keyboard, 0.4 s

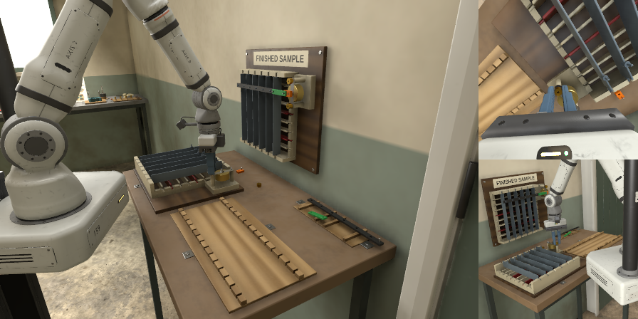R -97 347 866, 0 100 0, 9 0 100, 15. Base. Camera 423, -1 34 94, 100 3 0

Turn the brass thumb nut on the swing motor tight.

> e48 x4
